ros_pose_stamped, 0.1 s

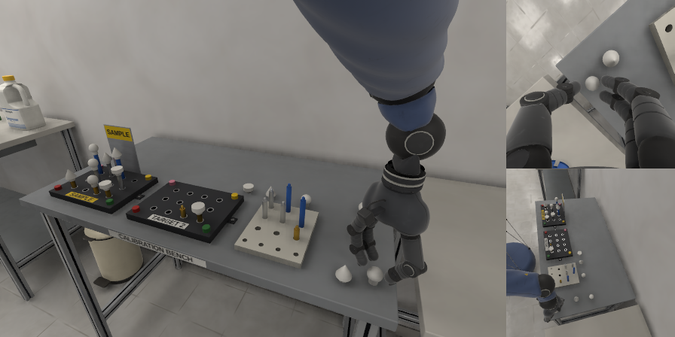R 548 -853 56, 0 1 -100, 64 77 1, 33, tips 0 -28 177, 15 27 178, -15 27 178. Base. Camera 101 -799 462, 81 38 -45, 42 -91 -2
pose: {position: {x: 0.5482, y: -0.8529, z: 0.0564}, orientation: {x: -0.341, y: -0.940, z: -0.004, w: 0.001}}
gripper: {position: 0.0330}
thumb: {thumb_x: 0.0000, thumb_y: -0.0284, thumb_z: 0.1770}
index: {index_x: 0.0152, index_y: 0.0270, index_z: 0.1784}
middle: {middle_x: -0.0152, middle_y: 0.0272, middle_z: 0.1783}
base: {forward: 0.0000, left: 0.0000, turn_left: 0.000}

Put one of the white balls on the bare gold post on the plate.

pose: {position: {x: 0.5486, y: -0.8526, z: 0.0380}, orientation: {x: -0.341, y: -0.940, z: -0.004, w: 0.001}}
gripper: {position: 0.0263}
thumb: {thumb_x: 0.0000, thumb_y: -0.0234, thumb_z: 0.1770}
index: {index_x: 0.0152, index_y: 0.0220, index_z: 0.1784}
middle: {middle_x: -0.0152, middle_y: 0.0222, middle_z: 0.1783}
base: {forward: 0.0000, left: 0.0001, turn_left: 0.000}
